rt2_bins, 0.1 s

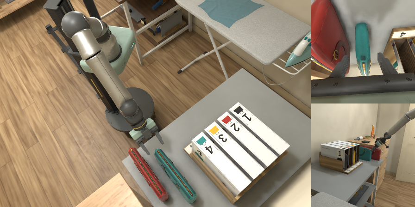R 474 -478 142, 50 -36 -78, 58 81 0, 66. Base. Camera 714 -774 1142, -26 44 -86, 95 29 -13

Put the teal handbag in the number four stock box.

0 137 122 122 128 128 128 101 128 128 128
